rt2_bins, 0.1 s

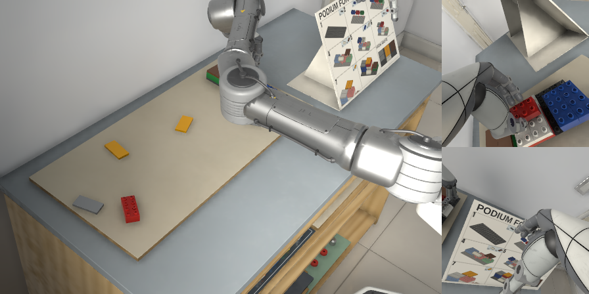R 611 -177 299, 0 0 -100, 100 0 0, 104, tips 9 -10 133, 25 112 135, 7 113 135, -11 113 131. L 771 116 88, -5 -1 -100, -31 95 1, 29, tips 14 -24 133, 26 -70 135, 7 -70 134, -11 -46 60. Base. Camera -295 985 979, 60 -45 -66, -54 -84 9

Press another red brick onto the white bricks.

0 128 128 128 128 128 128 0 128 128 128 128 128 128 128 128 128 128 128 128 128 128 132 128 128 128 160 128 130 128 128 124 128 128 125 128 128 129 130 128 128 128
